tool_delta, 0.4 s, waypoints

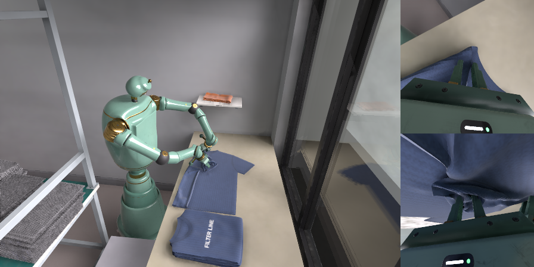R 59 1052 1475, 41 84 35, -64 -1 77, 23. L 21 1056 1687, -35 79 51, 82 -1 57, 21. Base. Camera 1877, 0 47 88, 100 -1 0

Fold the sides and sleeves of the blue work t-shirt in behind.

R500500500 L498500502 B500500500
